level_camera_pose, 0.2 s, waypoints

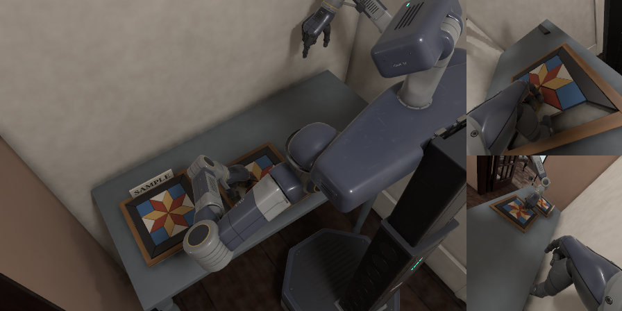R 221 860 1073, 0 100 0, -83 0 -55, 53, tips 15 0 124, 15 93 126, 6 43 74, -10 40 66, -22 39 60. L -55 1114 661, 4 100 -7, -80 -1 -61, 17, tips 17 -25 107, 17 -68 108, 6 -45 63, -10 -43 56, -22 -41 51. Base. Camera 1133, -6 81 59, 100 8 0
R555715518500600500417500445053t500500500i500500500m500500500r500500500l500500500 L486779415504600493420499439017t500500500i500500500m500500500r500500500l500500500 B500500500

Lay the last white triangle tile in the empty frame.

Rt501500500m500500499 L486779415504600493420499439016t500501500i500499500m500501501r500501500
